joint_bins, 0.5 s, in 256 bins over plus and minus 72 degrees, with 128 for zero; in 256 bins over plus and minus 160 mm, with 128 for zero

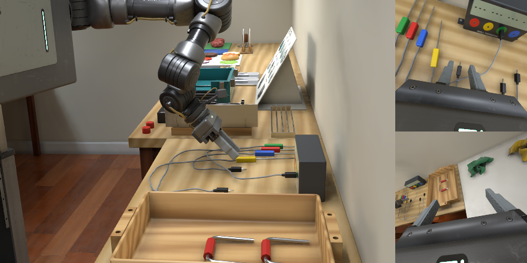R joints 37 102 -32 128 -33 4 -66, 477 -433 324, 72 39 -58, 35 -92 -18, 110. L joints 91 29 -130 123 -79 -59 34, 516 316 56, 64 25 -73, 36 -93 0, 36. Torso joints 790. Camera 1069 -875 513, -46 84 -29, 88 47 -4

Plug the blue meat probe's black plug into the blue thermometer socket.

128 128 128 128 128 128 128 255 123 128 128 123 131 125 125 60 128
